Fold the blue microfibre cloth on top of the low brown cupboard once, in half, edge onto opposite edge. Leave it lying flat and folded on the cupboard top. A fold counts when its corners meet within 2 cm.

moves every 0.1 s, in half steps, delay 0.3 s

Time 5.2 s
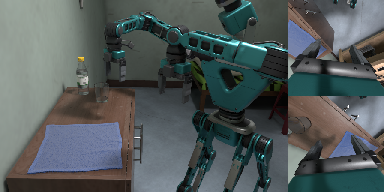C524 R468604533500600500572500430094e502548599 L527594460500600500572500430094e590548422

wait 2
R496502504500504500500
R492506510498510502500
R486510516498516502500
R484514520498520502500
R480518520498524502500
R478524520496528502500
R480532516496530500500e498558512
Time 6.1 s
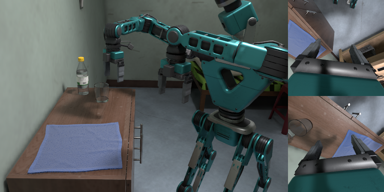C524 R465606537499600499563500423094e503553601 L527594460500600500572500430094e590548422

R482536508496532500500e494566506
R482540498498532500500
R482540484498530500500e484566486
R485542472498528502500e481564474
R485534458498526504500e479558466
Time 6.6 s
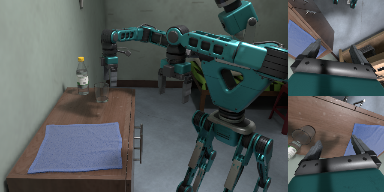C524 R460613540497600495541497409094e502565604 L527594460500600500572500430094e590548422

R487528448500522504500e475552456
R489520438500518506500e473542449
R491512432500516508500e473534443
R493502432502516510500e473524439
R493494434502514514500e475512440
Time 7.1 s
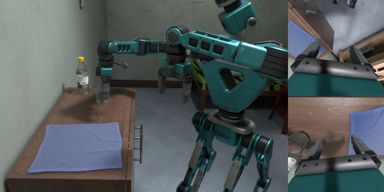C524 R456623529494600495518497402094e497582595 L527594460500600500572500430094e590548422

R493490436500510514500e479506446
R495486444500508512500e483504452
R495484454500506512500e485498456
R497486462500504510500e489496468
R499490474500502508500e494498478
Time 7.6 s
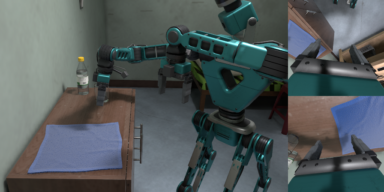C524 R454622510482598499504500400094e489588577 L527594460500600500572500430094e590548422

R500494488500502504500e496496486
R500498496e498496496
hold
hold
R494504498500500500460
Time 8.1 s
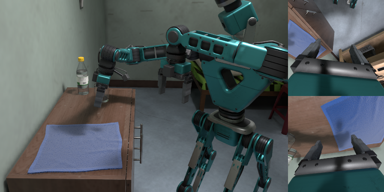C524 R454619503476597500502500400094e487588571 L527594460500600500572500430094e590548422

R468526485500500500460
R441552471500500500460
R439572471500500500460
R452580477
R472582487
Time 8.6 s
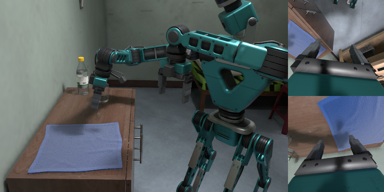C524 R449623501476597500502500400077e487588569 L527593460500600500572500430094e590548422

R490576496498498502500
R500566500
R502552500
R502536500
R500518500
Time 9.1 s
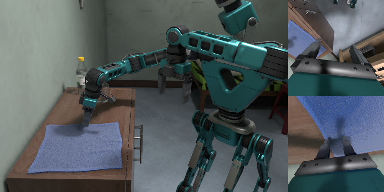C524 R440646497476597499502500400042e488597562 L527594460500600500572500430094e590548422

R500508500
hold
hold
R500502504
R504502522500502500500
R509504544500506500500
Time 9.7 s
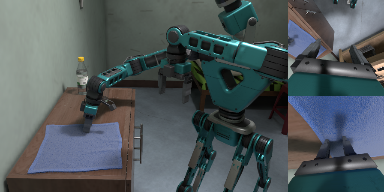C524 R440651497476597499502500400042e489599562 L527593460500600500572500430094e590548422

R513504556500506500500
R515504560502506498500
R515504562502506498500
R515504562500506500500
R517506562500506500500
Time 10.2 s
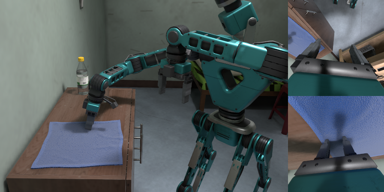C524 R442651506475597500499499400042e490597573 L527594460500600500572500430094e590548422

R515506560502506498500
R513506556502506498500
R511506546500506498500
R509504528
R504504512
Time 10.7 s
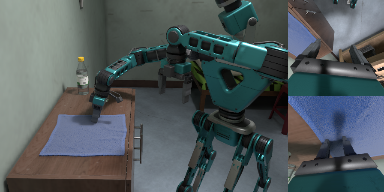C524 R446651522475597501493500400042e494591588 L527594460500600500572500430094e590548422

R502506504502500500500
hold
hold
R498490498500498504500 L476514502498508504460
R496474492500496508500 L452530505496516508460
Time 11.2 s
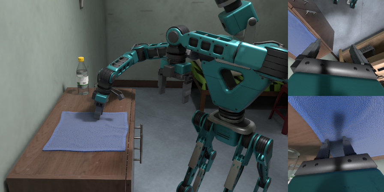C524 R447651527475597502491500400042e495588590 L527594460500600500572500430094e590548422

R488462480500494512500 L434544509494522512460
R481458466500492514500 L424550510492526516460
R473460453500492516500 L420558510492530518461
R465466443500492518500 L420562510492532518500
R457474429500492518500 L424566510492532518500
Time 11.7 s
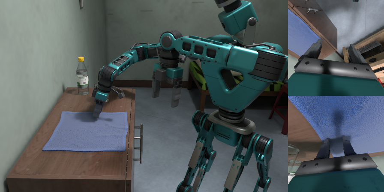C524 R446646525470595501494499400042e495588590 L518599461494600498564502423081e585552426

R450482419500492516500 L428566509492530518500
R448490413500492516500 L434564507492528518500
R446496411500492514500e484512412 L442560507494526518500
R446500411498492514500 L450554507494524516500
R446504411498494514500 L456552507494522514500
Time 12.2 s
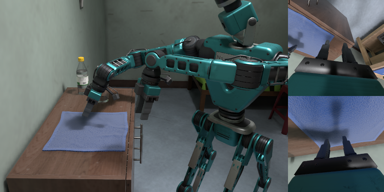C524 R434638505454589498503499400042e489596570 L495618464476597495536504407042e575564436

R446510413500494512500 L462550507494520512500
R446510413500494512500 L466546505494518510500
R452512421498496510500 L472540503496516510500
R459512433498496508500 L478534504498514508500
R465510445498496506500 L484528502496510506500
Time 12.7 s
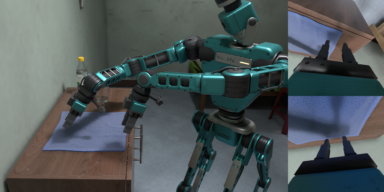C524 R419639480444583495509500400042e488597543 L483633466463593496515502401042e571574442

R473508457500498506500 L486522502496508506500
R486504476 L492512502
R494502492
hold
hold
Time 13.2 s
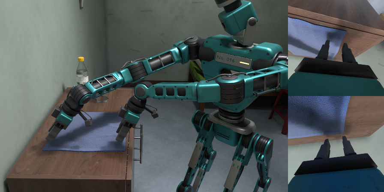C524 R410641464440579494512501401042e493592521 L478641467456590498504500400042e570579445

R498520500498498502500 L500518500502500500500
R496538502 L502538502
R496542502498498500500 L502542504
R498530500 L500532502
R498522502 L500522502
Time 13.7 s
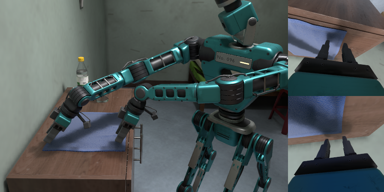C524 R409642464439579493512500401042e494592521 L478643467456590498504500400042e570580445

R500516500 L500516502
R500508500
L500506500
hold
hold
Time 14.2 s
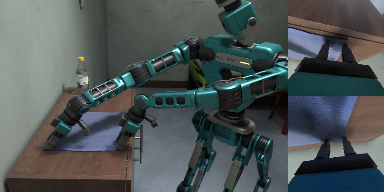C524 R409650464439578491513499401042e496594518 L478651467456590499504500400042e570584447

R500508498500500500490 L500506498500500500490
R500508498500500500490 L500506498500500500490
R502508498500500498490 L500506496500500498490
R502508496 L500506496500500498490
R500508498500500498490 L500506496500500500490
R500508496500500498490 L500506496500500500490
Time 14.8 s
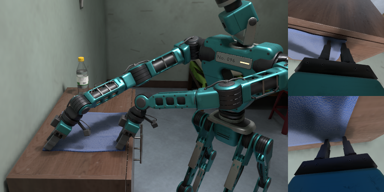C524 R409650464438578491513500401037e496594517 L478651467456590498504500400032e570584447

R500508496500500498490 L500506496500498498490
R502508498 L500506494500498498492
R502508500500500500490 L500506496500500500494
R502508500500500500490
R500508500500500498493 L502506498
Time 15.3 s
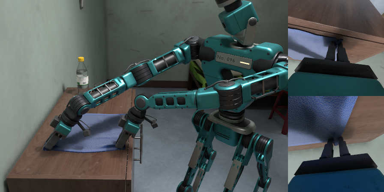C524 R409650463439578491514499401022e497592514 L478651466456590498504500400008e570584447

R500508500502500498494
hold
L500506498
hold
R500506500500502498490 L500502496
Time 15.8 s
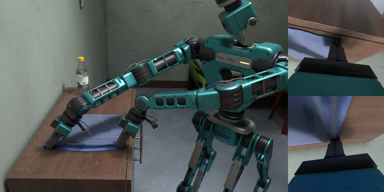C524 R409650463438578491514500401006e498592513 L478651466455589498504500400005e571584446

R500486496498500500500 L502484490
R502462488496500502500 L502460484500500498500
R500442486496500504500 L500438480500500498500
R502426476494498504500 L502428476
R501424474494498504500 L501426472500500498500
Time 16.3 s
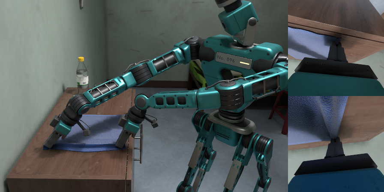C524 R409646462438578491513499401004e496592517 L478647464456590498504500400005e571582444

R501426472492500504500 L501426470
R501428466492500506500 L501428466500500498500
R501428462494498506500 L501430462
R501430458494498504500 L501432460500500498500
R501440462494500504500 L501440460
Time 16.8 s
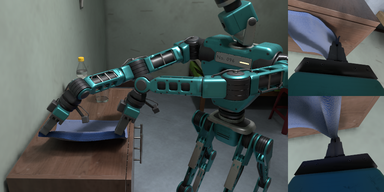C524 R409626454435574485514493401004e494586517 L478626456457590498504500400005e573571439

R504476478490506500500 L502476476500500506500
R502518500486510496500 L500516498500500514500
R498552518484512494500e481538534 L498550514498500516500
R501568530486514492500e481546544 L497564526498500516500
R505570540486514490500e479550552 L497566538500500518500
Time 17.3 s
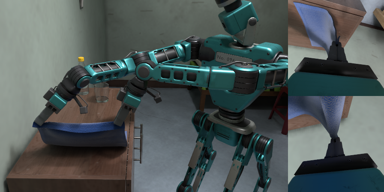C524 R410615447433572482512487402004e497578510 L479615449455589498504500400005e575566436

R507568546486514488500 L499564544500500520500
R505560554486514488500 L497556552498500520500
R507550556486514490500 L497548554500500518500
R505530536 L499528536500500510500
L500510512
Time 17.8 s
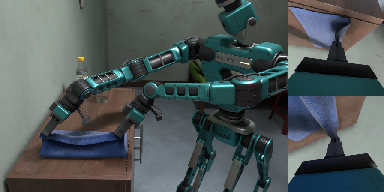C524 R411633457437575481498473404004e492591523 L478632458440580497504500400005e578574431

hold
hold
hold
R500500500
hold
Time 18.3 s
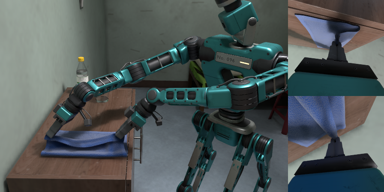C524 R412638463438576480492469405004e491597532 L478637464435576497504500400005e577578433

hold
R495514532 L504512524
R489526564500502500500 L509526550500500502500
R487526570 L507528560
R491520558 L505522550
R497514546 L501514542
R499510538 L499510538
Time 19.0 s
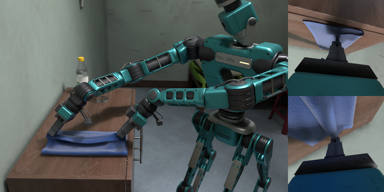C524 R410642474438576480492469405004e490600542 L479642473435576497504500400005e575580436

R498506522 L500506522
hold
L500500500
hold
hold
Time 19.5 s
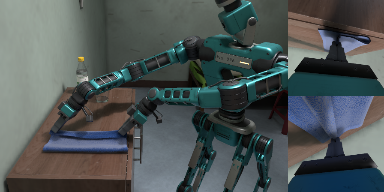C524 R409644482438576480492469405004e490601550 L479644480435576497504500400005e573582441

R500510500500500500526 L500510500500500502525
R500518500 L500518500
R500516500 L500514500
R500504504 L500504504
R499498526e497494528 L499500526
R497496550e497492552 L499496550
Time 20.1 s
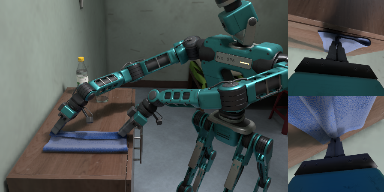C524 R409647482438576480492469405015e490602549 L479647481434575497504500400016e573584441

R501486558e497490560 L501484558
R507468552 L505468550500500498500
R513444534504498496500 L513444528500500496500
R518426518508496494500 L522424508500500494500
R528418507512494492500 L534420493502500490500
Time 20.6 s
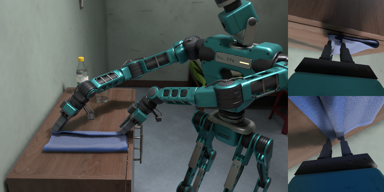C524 R409646490438576480492469405030e489601559 L479645489434575497504500400030e570583447

R540422507516492490500 L544424493502500486500
R544426509518492488500 L550428491500500484500
R544434511514494490500 L550434491500500486500e517462470
R528460507508496494500 L530460495
R508488502 L508488498
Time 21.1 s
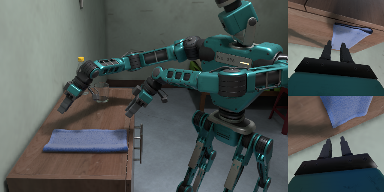C524 R416626496444581484495478403030e487593566 L486626492440580498504500400030e571571442

hold
hold
hold
hold
hold
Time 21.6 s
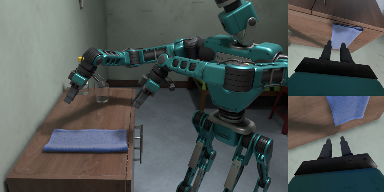C524 R422617498448585488497484401030e486590566 L493617491445584497504500400030e573565438

hold
hold
hold
hold
hold
